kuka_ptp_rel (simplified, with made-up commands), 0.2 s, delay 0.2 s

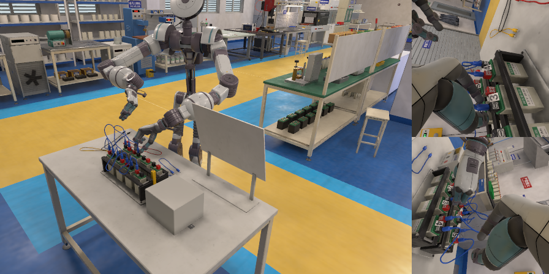R joints 67 38 -72 105 16 -58 16, 779 -73 289, 58 -32 -75, 64 75 17, 9, tips 21 37 153, 23 79 155, 9 54 93. L joints 70 32 -77 62 121 -35 -116, 887 93 172, 67 -19 -72, 19 98 -9, 8, tips 21 -38 153, 23 -79 155, 9 -54 91. Torso joints 569. Base. Camera 2051 877 920, -85 -29 -44, -34 94 3

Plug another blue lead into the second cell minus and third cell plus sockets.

R: PTP_REL {A1 0.07, A2 0.05, A3 0.05, A4 0.04, A5 0.03, A6 0.01, A7 -0.02}
R: GRIP(8.6)
L: PTP_REL {A1 1.90, A2 3.70, A3 -2.85, A4 6.44, A5 -0.94, A6 2.32, A7 4.18}
L: GRIP(8.5)
